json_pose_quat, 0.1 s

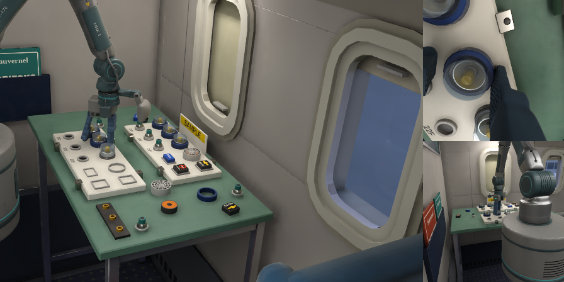R 467 60 38, 0 0 -100, 84 -55 0, 66. Base. Camera -18 -1403 755, 47 78 -41, 88 -47 9
{"arm": {"position": [0.467, 0.060, 0.038], "rotation": [0.001, -0.880, -0.475, 0.001], "gripper": 0.066}, "base": [0.000, 0.000, 0.000]}

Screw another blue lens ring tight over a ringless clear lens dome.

{"arm": {"position": [0.467, 0.059, 0.038], "rotation": [0.001, -0.879, -0.476, 0.001], "gripper": 0.072}}
